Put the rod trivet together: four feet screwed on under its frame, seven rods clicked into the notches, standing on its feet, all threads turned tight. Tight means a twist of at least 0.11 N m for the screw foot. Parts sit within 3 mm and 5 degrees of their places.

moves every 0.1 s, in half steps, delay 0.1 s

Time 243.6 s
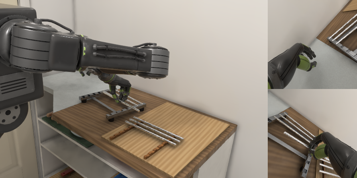C521 R487611503508599507573490567004t514537624i524556625m505557625r490543556l478542551e514546426 L439604572509599507415511449013t515467624i523439625m506439625r490460566l479461560e344535535

R458496583499506504500t502518493i498491497m500492496
R462504574500504502500e439506565
R475520548
R490530518t502517494
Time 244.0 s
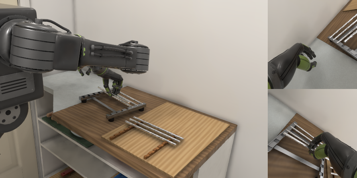C521 R477612524506600504576493564004t514537624i523556625m506557625r490543556l478542551e501548442 L438604573509599507415511449013t515467624i523439625m506439625r490460566l479461560e343535535

R498522500t502516494i499492497
R501506496m500493496
Rm500493497
R500496498
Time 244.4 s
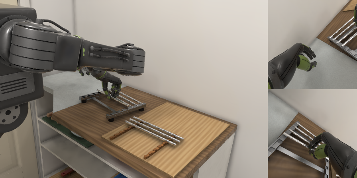C521 R476616525506600505576493564004t515537624i524556625m507557625r490543556l478542551e498551444 L439604573509599507415511449013t515467624i523439625m506439625r490460566l479461560e343535535

Rt501515495i498493497
hold
R501496496
hold
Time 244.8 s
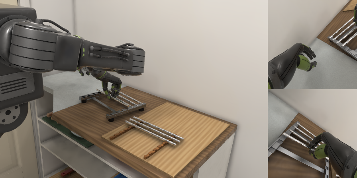C521 R476616525506600505576493564005t514537624i523556625m507557625r490543556l478542551e497551444 L439604573509599507415511449013t515467624i523439625m506439625r490460566l479461560e343535535

R503496497
hold
hold
R501498496500502500500
R501506496500506500500
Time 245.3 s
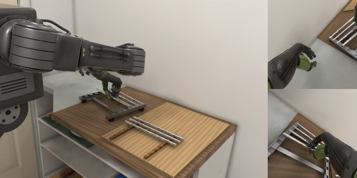C521 R477616525506600505576493564005t514537624i523556625m507557625r490543556l478542551e498551444 L439604573509599507415511449013t515467624i523439625m506439625r490460566l479461560e343535535

R500512498500510500500
R498514498
R498512498
R501508496t502514495
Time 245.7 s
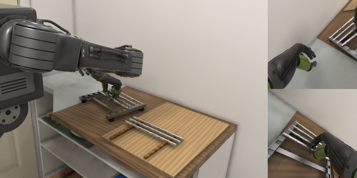C521 R477618525506600504579493560005t514537624i523556625m507557625r490543556l478542551e496553445 L439604573509599507415511449013t515467624i523439625m506439625r490460566l479461560e343535535

R503502495
R501502494
R500500498
hold
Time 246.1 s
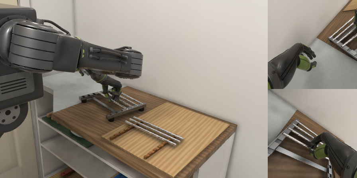C521 R477620525506600504579493560005t514537624i523556625m507557625r490543556l478542551e496553445 L439604573509599507415511449013t515467624i523439625m506439625r490460566l479461560e343535535

hold
Rt502511496i499495498m499494497
Rt500504499i500498499m500498499
Rt500499500i500501500m500501500
R500496498t500497500i500503500m500504500
R500476498i500503500
